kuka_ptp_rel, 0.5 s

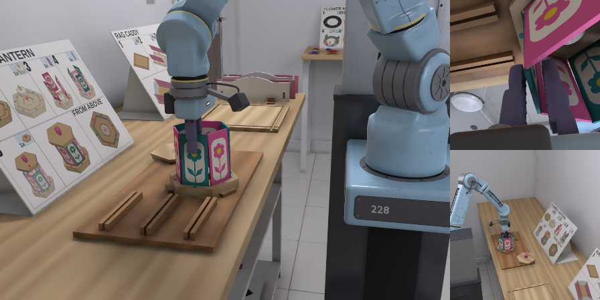R joints 41 27 -28 122 11 41 -5, 247 -373 109, 0 0 -100, -100 0 0, 15. Torso joints 488. Camera 968 -120 356, -91 -25 -32, -25 97 -3

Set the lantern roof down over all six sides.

PTP_REL {A1 3.32, A2 -3.93, A3 -2.83, A4 -2.88, A5 -6.04, A6 7.51, A7 -4.36}
GRIP(37.0)
